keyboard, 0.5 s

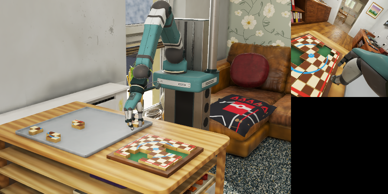R -40 522 1422, 17 98 -14, -62 0 -79, 23, tips 15 20 124, 15 72 125, 7 43 74. Base. Camera 610, 0 27 96, 100 0 0

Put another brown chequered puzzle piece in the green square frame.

> a128 r6 w42 i5 e1 j6 x2 thumb -1 -1 0 index 0 3 0 middle 0 0 1
